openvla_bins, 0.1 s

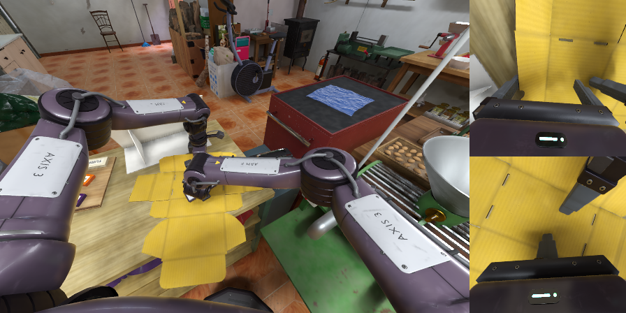R -133 137 687, -12 24 96, 84 -50 23, 0. L -140 27 744, 0 69 72, 10 72 -69, 110. Base. Head 9 46. Camera 606, 0 -70 -72

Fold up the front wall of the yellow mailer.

128 128 128 128 128 128 0 128 128 128 127 129 129 162 128 128 128 128 128
